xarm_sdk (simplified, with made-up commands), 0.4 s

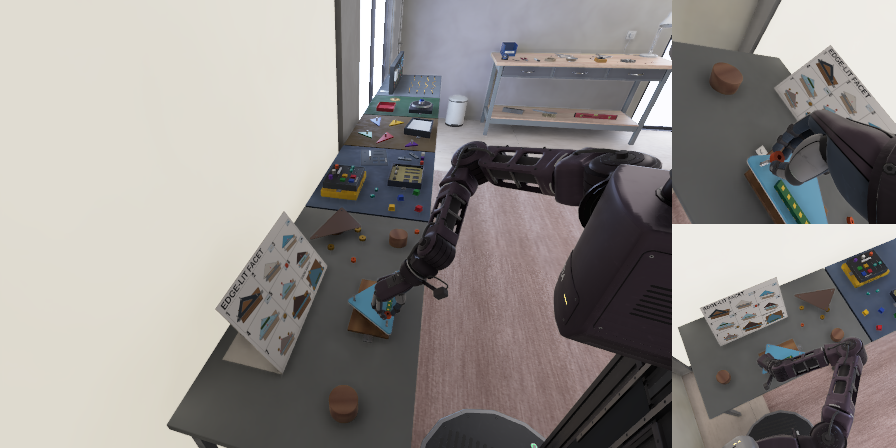R 409 -29 848, 0 0 -100, 87 50 0, 8, tips 12 27 104, 20 48 105, 5 48 105, -8 36 47, -18 35 43. Base. Camera 276 492 1501, 37 -72 -59, -90 -43 -3
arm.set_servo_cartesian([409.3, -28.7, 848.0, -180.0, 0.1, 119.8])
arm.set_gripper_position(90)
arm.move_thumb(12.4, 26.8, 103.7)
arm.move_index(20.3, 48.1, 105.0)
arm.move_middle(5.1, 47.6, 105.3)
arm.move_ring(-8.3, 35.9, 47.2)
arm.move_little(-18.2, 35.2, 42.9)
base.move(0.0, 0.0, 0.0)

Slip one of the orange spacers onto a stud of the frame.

arm.set_servo_cartesian([409.2, -28.0, 841.6, -180.0, 0.1, 119.8])
arm.set_gripper_position(0)
arm.move_thumb(12.4, 38.8, 99.8)
arm.move_index(18.4, 41.3, 102.7)
arm.move_middle(4.7, 41.0, 101.6)
arm.move_ring(-8.5, 35.3, 47.1)
arm.move_little(-17.9, 35.2, 42.8)
